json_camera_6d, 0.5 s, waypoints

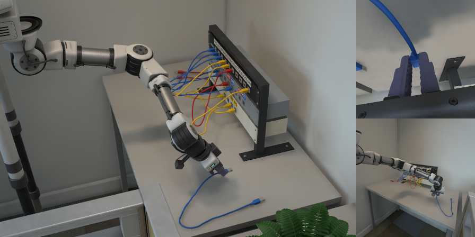R 144 172 1565, 56 53 64, -38 -52 76, 12. Base. Camera 1111, -4 -81 -58
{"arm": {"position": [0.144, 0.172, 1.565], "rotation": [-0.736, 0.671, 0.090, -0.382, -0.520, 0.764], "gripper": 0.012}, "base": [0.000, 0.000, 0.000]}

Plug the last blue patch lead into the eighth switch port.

{"arm": {"position": [0.039, 0.013, 1.612], "rotation": [-0.759, 0.637, 0.137, -0.308, -0.537, 0.785], "gripper": 0.000}, "base": [0.000, 0.000, 0.000]}
